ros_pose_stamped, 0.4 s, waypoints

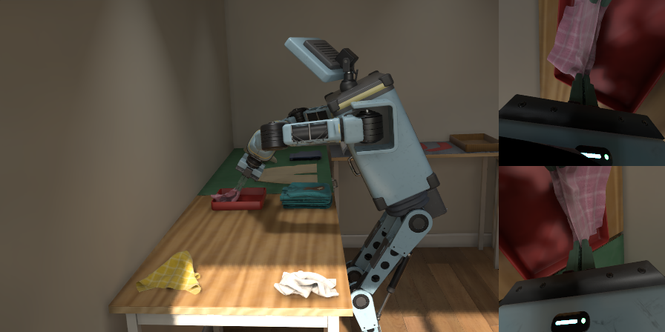R 579 -196 866, 56 7 -83, 83 -3 56, 3. L 575 -78 870, 54 -8 -84, -84 2 -54, 2. Base. Camera 256 1954 1430, 13 -97 -22, -99 -12 -6
right_pose: {position: {x: 0.5789, y: -0.1956, z: 0.8659}, orientation: {x: 0.678, y: 0.674, z: 0.232, w: 0.179}}
right_gripper: {position: 0.0028}
left_pose: {position: {x: 0.5753, y: -0.0783, z: 0.8697}, orientation: {x: -0.664, y: 0.692, z: -0.224, w: 0.172}}
left_gripper: {position: 0.0019}
base: {forward: 0.0000, left: 0.0000, turn_left: 0.000}

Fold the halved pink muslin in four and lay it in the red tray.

right_pose: {position: {x: 0.5569, y: -0.1957, z: 0.8434}, orientation: {x: 0.678, y: 0.674, z: 0.232, w: 0.179}}
right_gripper: {position: 0.0002}
left_pose: {position: {x: 0.5531, y: -0.0782, z: 0.8473}, orientation: {x: -0.664, y: 0.692, z: -0.223, w: 0.173}}
left_gripper: {position: 0.0016}
base: {forward: 0.0000, left: -0.0001, turn_left: 0.000}
